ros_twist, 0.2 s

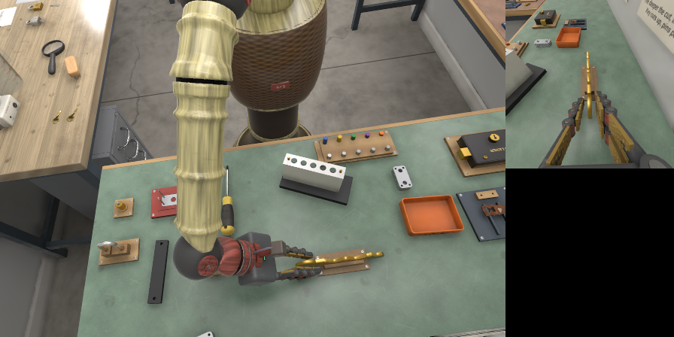R 763 -52 47, 2 70 -71, 100 -4 0, 24. Base. Camera 902 -130 753, -50 0 -87, 15 98 -9

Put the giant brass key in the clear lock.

twist: {linear: {x: 0.000, y: 0.000, z: 0.000}, angular: {x: 0.00, y: 0.00, z: 0.00}}
gripper: {position: 0.000}
cmd_vel: {linear: {x: 0.000, y: 0.000}, angular: {z: 0.00}}
